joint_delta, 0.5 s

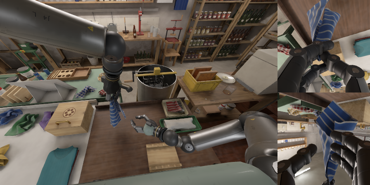R joints 54 54 -121 129 42 -20 -58, 421 -22 207, 63 72 -29, -77 63 -12, 23, tips 0 -21 145, 23 20 147, 0 20 147, -23 20 146. L joints 135 11 -121 112 -70 28 156, 478 100 388, 10 23 -97, -91 42 1, 0, tips 0 3 143, 23 7 143, 0 -11 150, -23 5 143. Torso joints 851. Base. Camera 134 -11 778, 68 -7 -73, -11 -99 0

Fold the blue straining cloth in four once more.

R379367553502732349285500t500500500i500501500m500500500r500500500 L495495492477499500481500t500488494i500500500m500517493r500500500 B500500500
